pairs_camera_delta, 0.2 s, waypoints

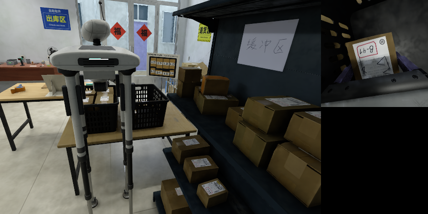R -344 20 1961, -21 79 58, 94 1 34, 106. Base. Camera 901, 5 -92 -39

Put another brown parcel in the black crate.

position x=+0 y=+1 z=+0 rotation rx=+0.1 ry=+0.2 rz=-0.1 grip=+4 | base forward=+0 left=+0 turn_left=+0.0
